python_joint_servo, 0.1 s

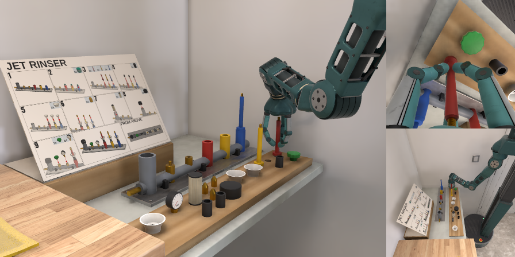R joints 9 19 87 -33 -82 -127, 508 -129 48, 0 0 -100, -42 91 0, 10, tips 0 -12 152, 11 7 153, -12 7 153. Torso joints 739. Base. Camera -339 673 382, 84 -48 -25, -50 -87 0
arm.servo_j([0.160, 0.327, 1.526, -0.568, -1.440, -2.212])
arm.gripper.move(0.010)
arm.move_thumb(0.000, -0.012, 0.152)
arm.move_index(0.011, 0.007, 0.153)
arm.move_middle(-0.012, 0.007, 0.153)
torso.move(0.739)
base.move(0.000, 0.000, 0.000)

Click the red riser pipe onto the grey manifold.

arm.gripper.move(0.031)
arm.move_thumb(0.000, 0.020, 0.128)
arm.move_index(-0.028, -0.016, 0.113)
arm.move_middle(0.027, -0.016, 0.114)
